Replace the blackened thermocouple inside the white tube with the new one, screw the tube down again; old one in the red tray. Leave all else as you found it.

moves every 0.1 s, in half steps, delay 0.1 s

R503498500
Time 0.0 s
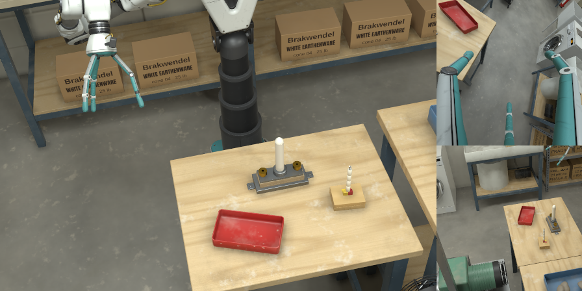C547 R392810573503572431401493489175t500404700i583548700m417548700e353816679

hold
R507498498500500497500
R513498492498502493500
R521500486498502486500e510516490
R530500477497504480500e510522480
R537500471498504476500e512526471
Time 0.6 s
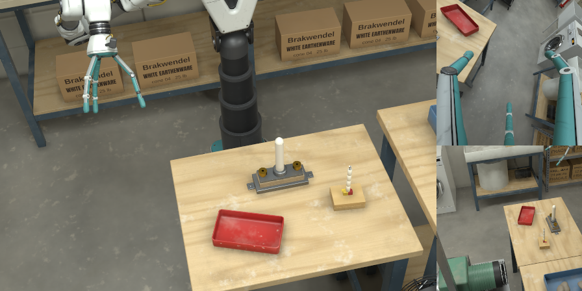C547 R394810572505571430401497490175t500404700i583548700m417548700e354817678

R548500463497506470500e514530465
R559498459497506465500e519532459
R568496454499506459500e520536450
R576494450499506454500e522536444
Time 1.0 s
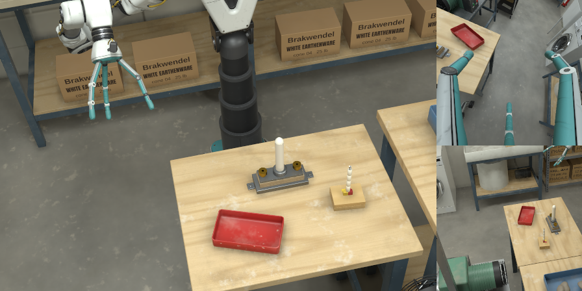C547 R402810566514569429401514493175t500404700i583548700m417548700e355821671

R587490445502506451500e524536435
R595486444503506450500e529534429
R603480443505504446500e531532423
R612478445508504446500e534530418
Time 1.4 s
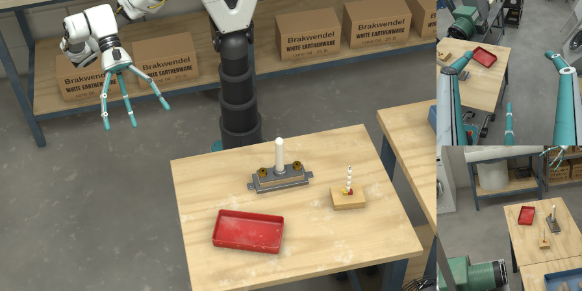C547 R417809557530563429409541497175t500404700i583548700m417548700e359826659

R618478447513502447500e535526414
R623484453516500452500e538522411
R624492459521498459500e542516409
R627500465524496465500e544512408
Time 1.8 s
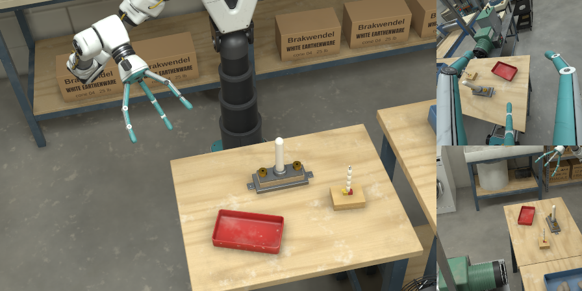C547 R437805547548556433426567503175t500404700i583548700m417548700e364829643

R630504471526494472500e547504405
R630508478527494478500e546496407
R628508484528494483500e544486405
R624508489527496488500e542478409
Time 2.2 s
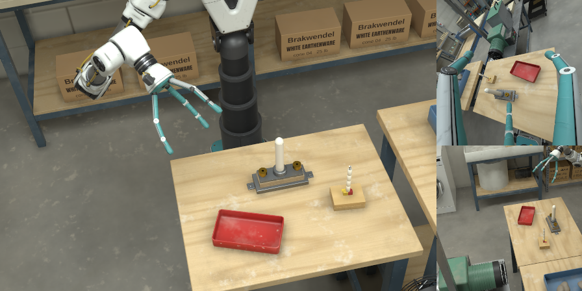C547 R460806542560556443439578513175t500404700i583548700m417548700e372829625

R619508492526496492500e539470412
R612510497525498497500e537464418
R603512500524500501500e534458423
R594514501523502503500e532454429
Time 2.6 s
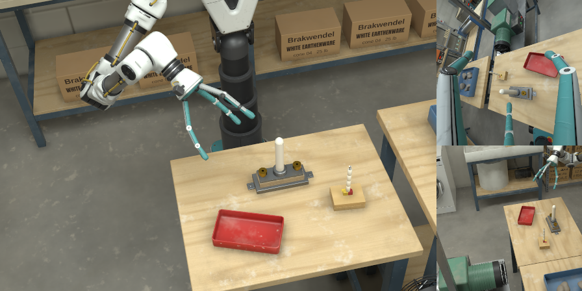C547 R481808541564561454443578525175t500404700i583548700m417548700e380825608

R583516503521504506500e530454435
R572518502517504508500e525452441
R560518500513506510500e520450447
R550518500512508511500e517450455
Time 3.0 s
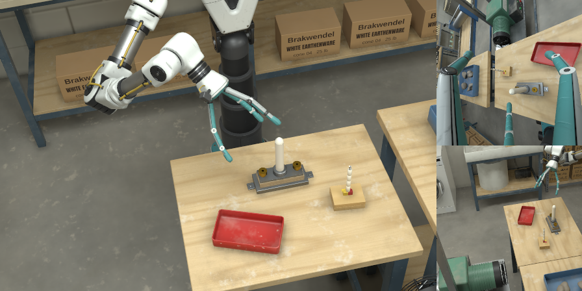C547 R496812541561569461441572536175t500404700i583548700m417548700e387816595

R541516499510508510500e515452461
R534516498508508509500e513456467
R525514497506508509500e508462473
R520512497506508509500e507466478
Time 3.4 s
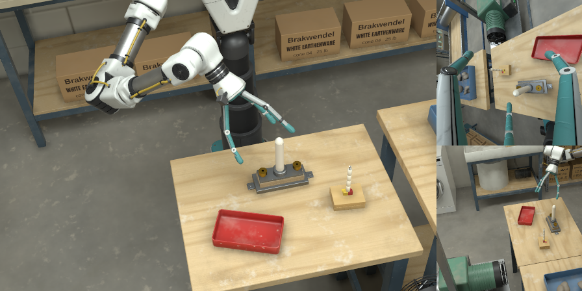C547 R503816541555575463439566543175t500404700i583548700m417548700e391808587

R514510498504506508500e505472484
R510506500504504505500e501478488
R507504500e499486494
R504500501500502503500
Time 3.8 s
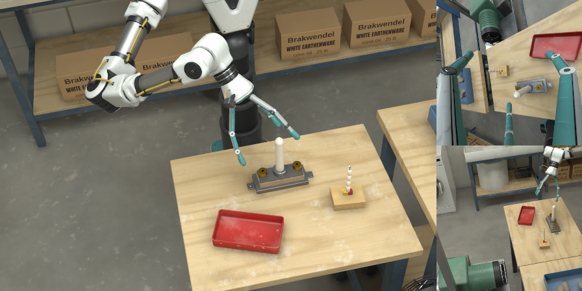C547 R506819540550579463438562548175t500404700i583548700m417548700e393803583

hold
hold
R502498504
hold
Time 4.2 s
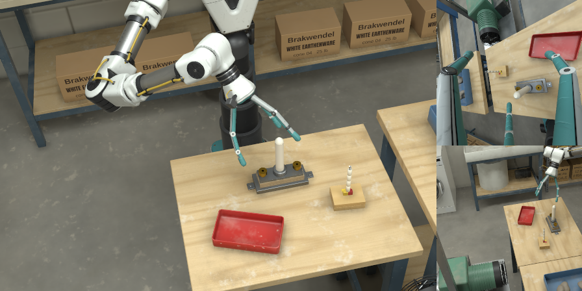C547 R506819539548579463437561548175t500404700i583548700m417548700e394801582

hold
hold
hold
R504496505
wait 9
R498500516514516508500t500504500i496498500m504498500
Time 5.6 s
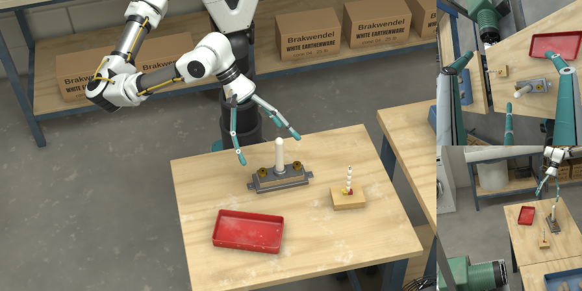C547 R506819540548579463437561548175t500404700i583548700m417548700e394801582

R497502528528534516500t500510500i491495500m509495500
R495504536536546522500t500512500i490494500m510494500
R495506539539548525500t500511500i491494500m509494500e569460459
R493506540541548526500t500511500i491494500m509495500e557444461
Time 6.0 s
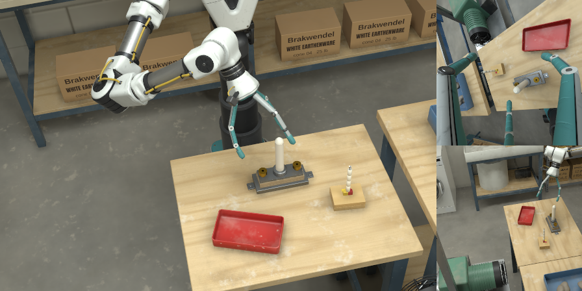C547 R505820543537587467442550565159t500414700i574543700m426543700e401799578

R491508538542548527500t500511500i490495500m510495500e548432463
R489512534542550527500t500511500i490495500m510495500e541430469
R491518531541548526500t500511500i490495500m509494500e537436475
R491534528535544524500t500511500i491494500m509494500e523448483
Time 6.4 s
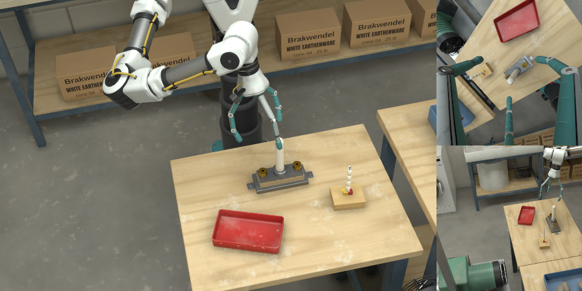C547 R501823551515597482459523588130t500429700i562536700m438536700e411789572

R492554527528536519500t500511500i490494500m510494500e510462490
R494584518519524512500t500511500i490494500m510495500e491480498
R497608510t500511500i490494500m510495500e482512507
R498624506t500511500i490494500m510494500e483540512
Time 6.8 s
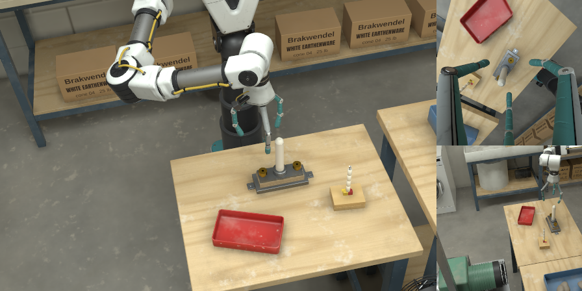C547 R499832556501600498479502598101t500443700i549528700m450529700e414781569

R500628503t500512500i490494500m510494500e486554515
R502624504t500512500i490494500m510494500
R502614504t500512500i489494500m511494500
R502594504t500512500i489494500m511494500
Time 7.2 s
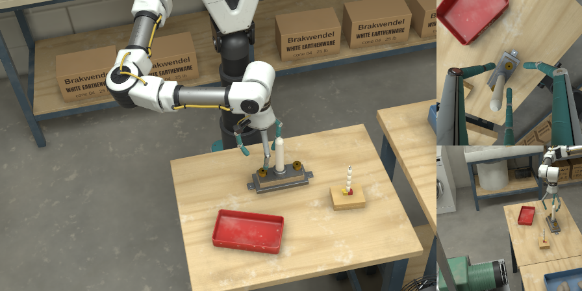C547 R499854556500600500481500598071t500459700i537521700m463521700e412789571

R500570503t500506500i495497500m505497500
R502540501t500504500i496498500m505497500
Rt500510498i488493497m512493497
Rt500501500i498499500m502499500
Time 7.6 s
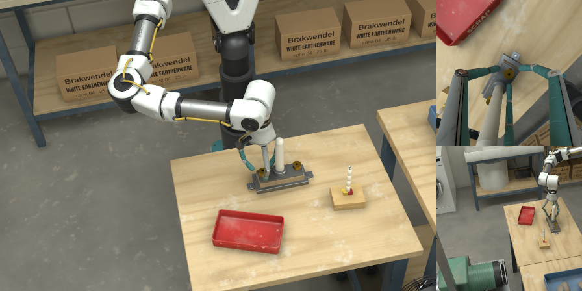C547 R499868556500600500480500598050t500470700i528516700m472516700e411795573

R502500504
Ri505503501
hold
hold
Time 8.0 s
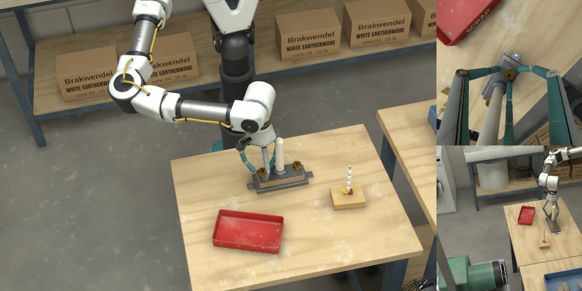C547 R499869556500600500480500598046t500471700i525515699m475515700e411795573

hold
R500498503500496500500t500506500i495497500m505497500
R500498503500492500500t500512500i490494500m510494500
R500498503500490500500t500513500i490494500m511494500
R500496503500484500500t500502499i498499499m502499499
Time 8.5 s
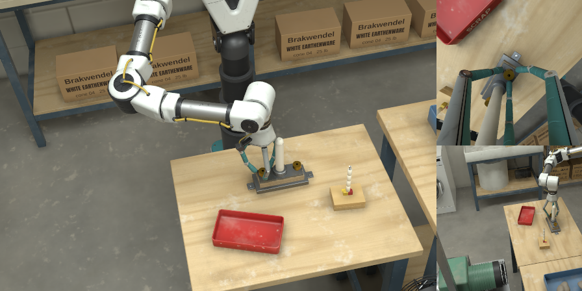C547 R499869556500600500478500597029t500480700i518510699m482511700e411795573

R500498503500460500500t500506497i494496497m507496497
R502498504500430500500t500514495i484491494m515491494
R503498502500404500500t500521493i476486491m524486490
R503496502500392500500i478487491
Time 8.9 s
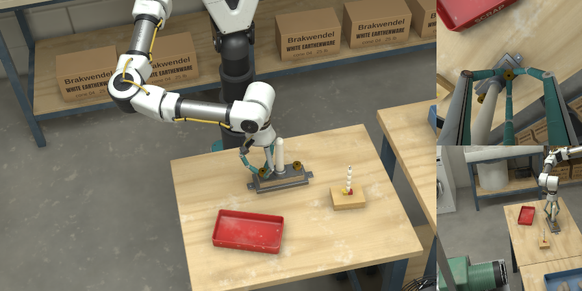C547 R498869556500600500452500588020t500482699i514508698m486508698e411794573

R502496504500388500500
R502496504500394500500i479486491
R502496504500426500500
R502496504500460500500
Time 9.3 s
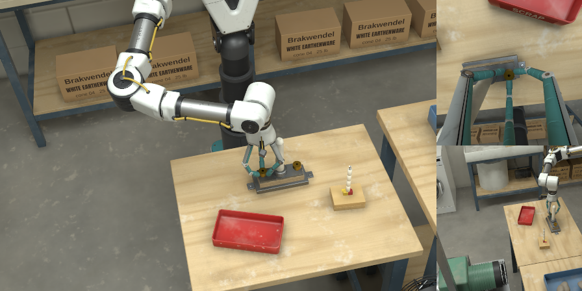C547 R498869556500600500409500541019t500483698i514509698m487508698e411792572

hold
hold
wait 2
R502494504t500509497i489493496m511494496
R502492504500504500500t500499500i500500501m500500501
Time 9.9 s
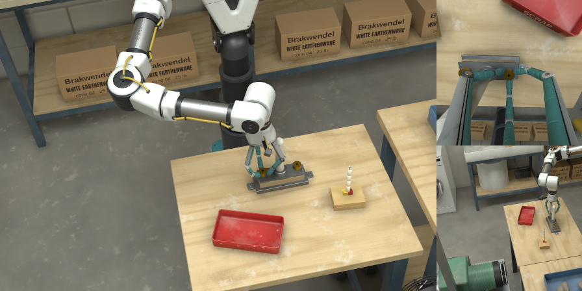C547 R498869556500600500405500531020t500483698i514509698m487508698e411791572

R502492504500506500500i501500500m499500500
Rt500499500i501501500m499501500
R503496502498504499500t500498500i501501499m498501499
Rt500498500i501501499m498501500
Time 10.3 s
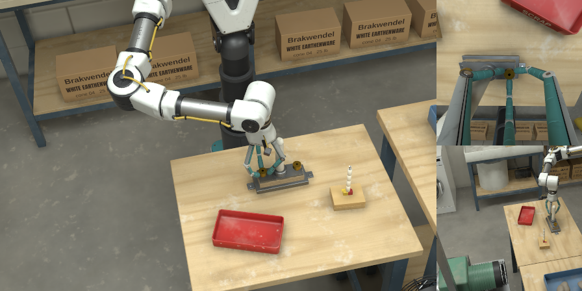C547 R499868556500600500406500533025t500481699i517510699m485509698e411791572

Rt500491500i507504499m491505500
Ri508504501m491505501
Rt500494501
Rt500498501
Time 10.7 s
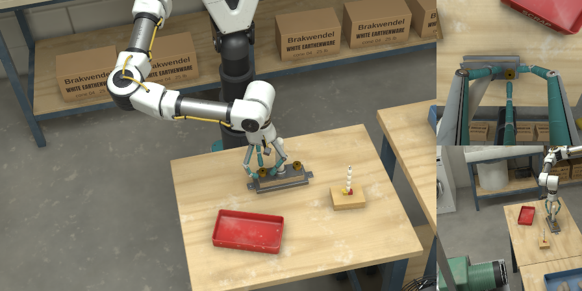C547 R499868556501600500406501534042t500472699i524514699m477514699e411791572

Rm498501500
hold
R500498503
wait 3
R505498484
R506498469
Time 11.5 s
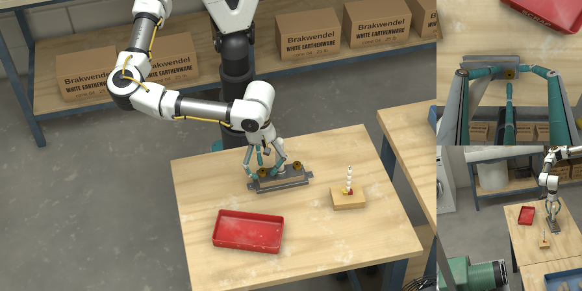C547 R499868556501600500406501534046t500471700i525514699m474515699e411791572

R501496466
R494496475
R490496483
R492498481m506498500
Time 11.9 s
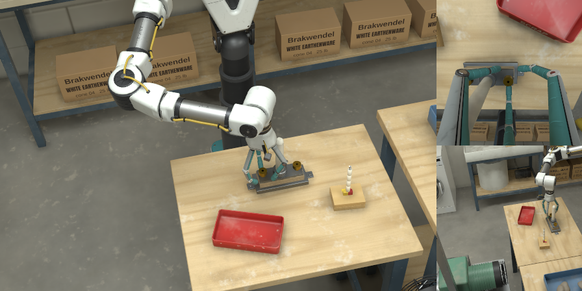C547 R498868551501600500406500534050t500471700i525514699m468517700e412791572

R497498478m509497499
R502498474m512495499
R513498472499500502500m514492498
R527498475m514488498
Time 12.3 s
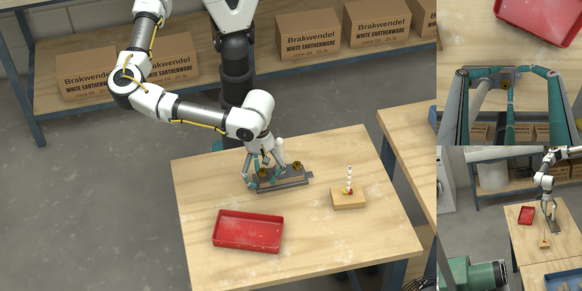C547 R497868548500600501406500534052t500471700i525514699m469523701e412790572

R541496489m511487497
R545496507m506489498
R537496528m500491499
R515498539m494500501
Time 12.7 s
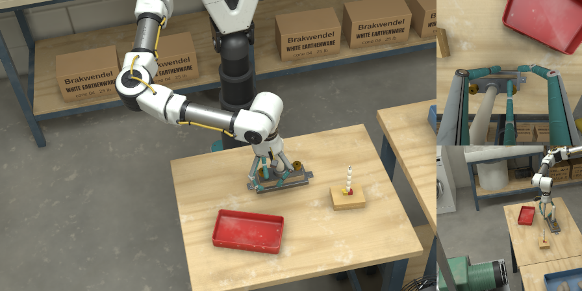C547 R503868546500600500406500534040t500471700i525514699m483511698e418790570

R494498538m492503501
R478498529m493504501
R472498517m497503501
R474498508m499504501
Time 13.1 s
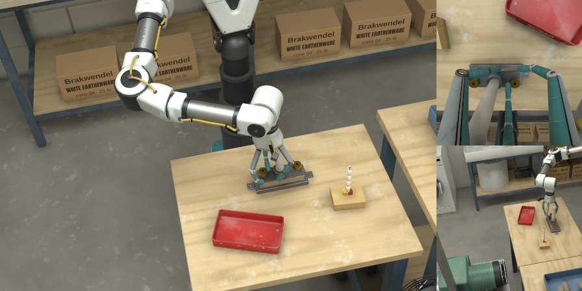C547 R503868551500600500406500534044t500471700i525514699m475510699e417791571

R474498501m500507501
R478498493
R482498487m505507500
R489498482m509506499
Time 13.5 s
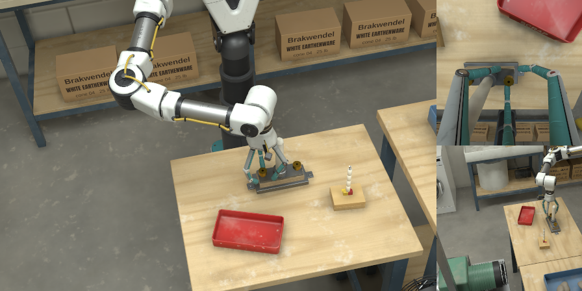C547 R499868551500600500406500534050t500471700i525514699m467514700e412790572

R495498476m511503499
R505498474m510498498
R517498475m507495499
R529498479m505495499
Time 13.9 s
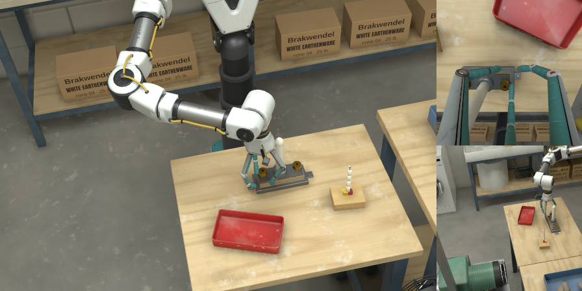C547 R497868547500600500406500534046t500471700i525514699m478521699e412790572

R538496493
R541496509m501495499
R534496528m497494500
R517498540m493496501
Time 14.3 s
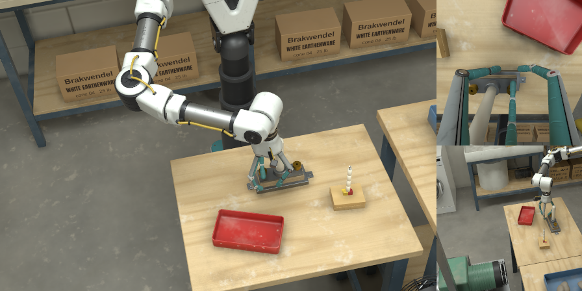C547 R503868545500600500406500534041t500471700i525514699m485518698e418790570

R497498540m489497502
R479498534m484499503
R471498521m487502502
R471500508m491504502
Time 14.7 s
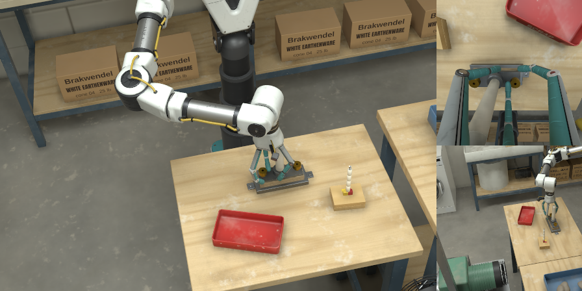C547 R503867551500600500406500534044t500471700i525514699m474510699e417790571

R477498500
R482498494m501503500
R486498489m504502500
R492498484m506502499
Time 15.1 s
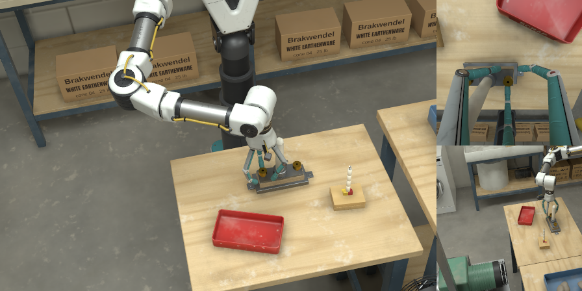C547 R498868551500600500406500534051t500471700i525514699m466515701e412790572

R499498479m509500499
R505498474m510497498
R516496472m512495498
R528496476m513491498
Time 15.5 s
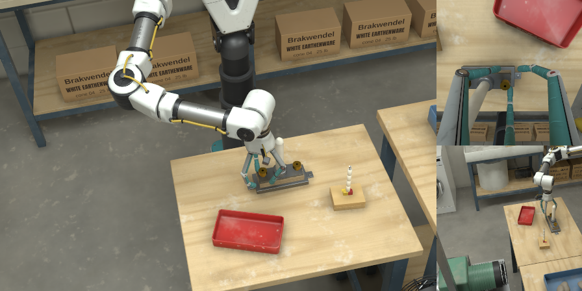C547 R497868547500600500406499534053t500471700i525514699m468524701e412790572

R540496490m512488498
R544496508m508489498
R539496527m504487498
R523498540m496492500
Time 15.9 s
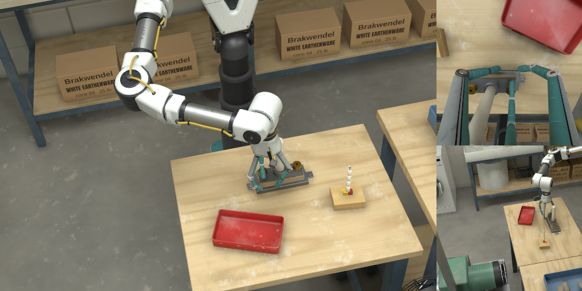C547 R503868545500600500406500534040t500471700i525514699m484514698e417790570

R498498539m493497501
R478498529m492501502
R472498517m494504502
R472498511m496506501
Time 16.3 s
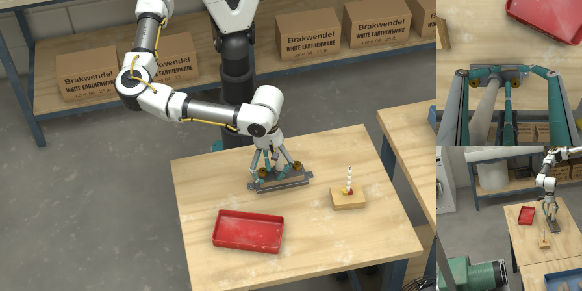C547 R503868551500600500406500534042t500471700i525514699m477508699e417791571

R478500519m497509501
R484500528
R491500528m503507500
R497500523m502501500
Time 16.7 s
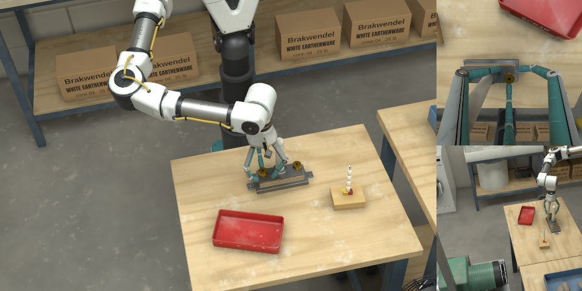C547 R499868554500600500406500534047t500471700i525514699m473516700e412791572

Rm501499500
Rm501497500
R502498504
hold
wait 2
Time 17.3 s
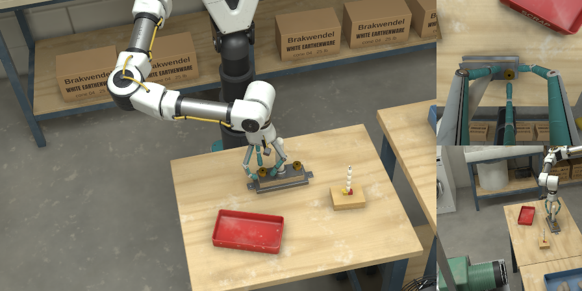C547 R499868556500600500406500534045t500471700i525514699m475515700e411791572

hold
R505496484
R506494469
R501494466
R494496478
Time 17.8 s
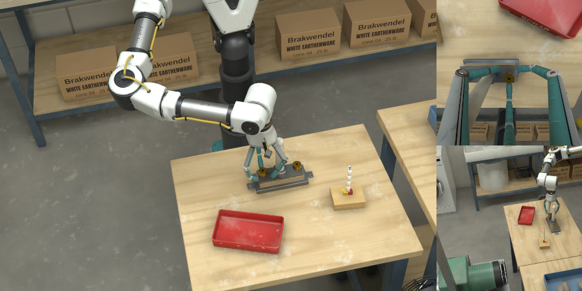C547 R499868553500600500406500534046t500471700i525514699m474515700e412791572

R490496483
R492498481m506498499
R498498476m508497498
R503498472m511496498
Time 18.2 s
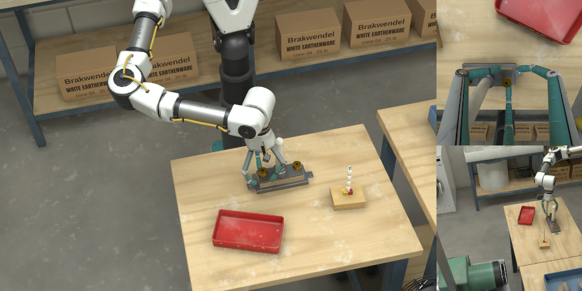C547 R498868550500600500406500534052t500471700i525514699m466518701e412790572

R516496472m514493497
R527496475m514489497
R538496489m512487497
R544496508m507488498
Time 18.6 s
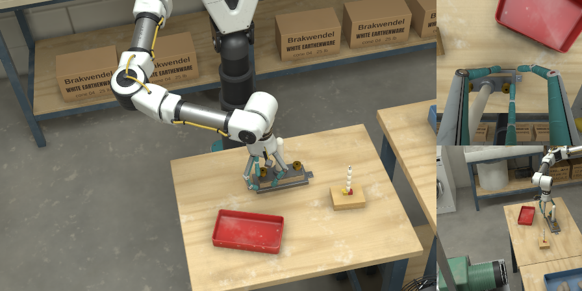C547 R499868545499600501406499534047t500471700i525514699m479523699e414790571

R537496528
R518498539m495497501
R495498536m492502502
R478498529m492503502
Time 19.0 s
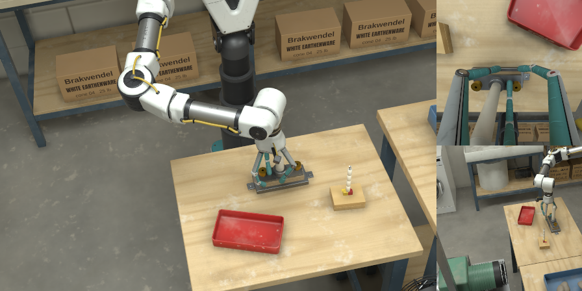C547 R505867549500600500406500534040t500471700i525514699m481511698e419790570

R472498517m495503501
R471498508m497505501
R474498501m499508501
R478498493m501508501
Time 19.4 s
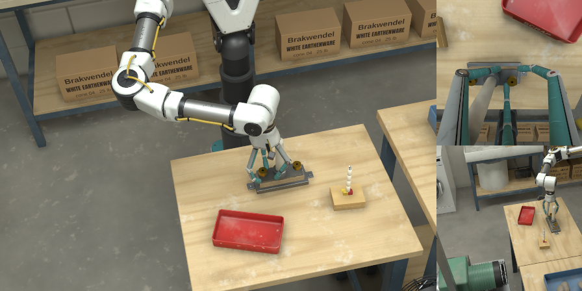C547 R501867552500600500406500534047t500471700i525514699m470510700e414791571

R482498487m505507500
R489498482m509505499
R497498478m509501499
R507498475m508497499
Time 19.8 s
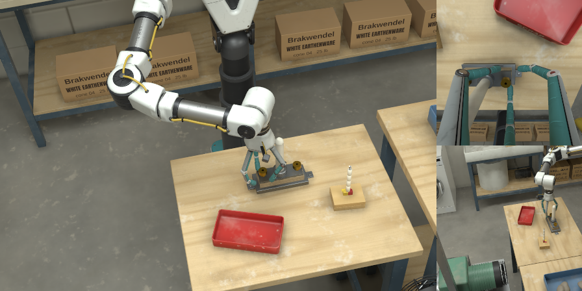C547 R497867549500600500406500534050t500471700i525514699m471521700e411790572

R518498476m506495499
R529496479m504494499
R538496493
R541496509m501494499
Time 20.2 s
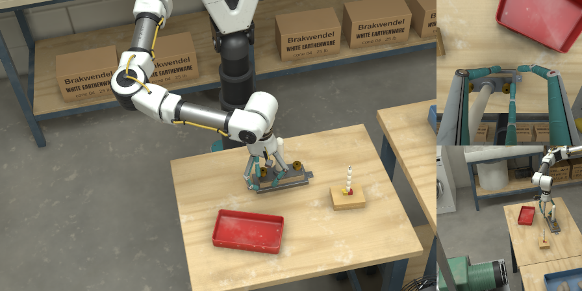C547 R499867545500600500406499534047t500471700i525514699m480524699e414790571

R535496529m498492499
R520496540m493495501
R497498540m489496502
R479498534m485498503
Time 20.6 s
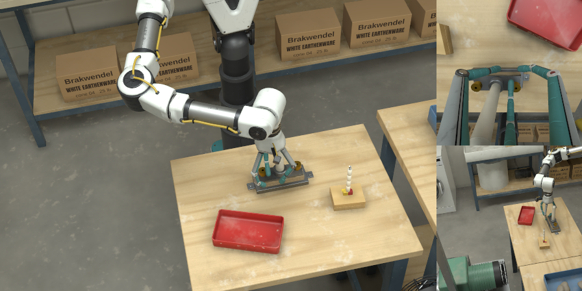C547 R505867548500600500406500534038t500471700i525514699m485512697e419790570

R471500521m485501503
R471500508m492503501
R477498500
R482498494m500502500
